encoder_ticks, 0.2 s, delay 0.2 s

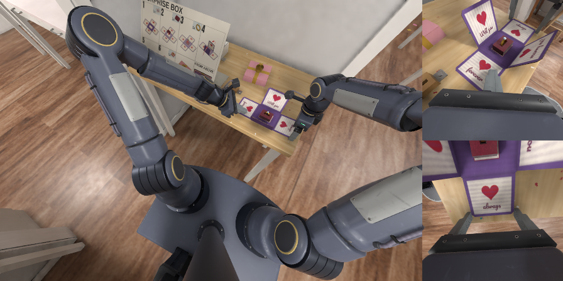R joints -5 35 11 100 -36 59 134, 465 -156 20, -1 -8 -100, 99 -14 0, 96. L joints 32 36 35 122 43 11 67, 458 70 17, 35 -68 -64, -89 -46 0, 0. Torso joints 401. Base. Camera 27 26 592, 38 18 -91, 42 -91 0
1993,2442,2168,3181,1644,2717,3573,96,2413,2455,2451,3431,2533,2171,2809,0,401,0,0,2048

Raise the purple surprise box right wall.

1903,2485,2149,3128,1576,2850,3657,94,2411,2456,2447,3431,2532,2171,2810,0,401,0,0,2048
